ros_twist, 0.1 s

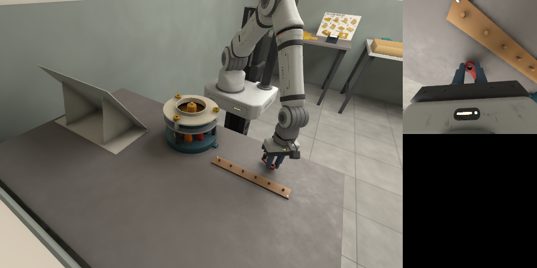R 413 400 29, 0 -1 -100, 68 -73 0, 23. Base. Camera 993 458 578, -64 -44 -63, -59 80 5

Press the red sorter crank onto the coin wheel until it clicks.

twist: {linear: {x: 0.008, y: -0.034, z: 0.181}, angular: {x: 0.00, y: 0.00, z: 0.09}}
gripper: {position: 0.000}
cmd_vel: {linear: {x: 0.000, y: 0.000}, angular: {z: 0.00}}
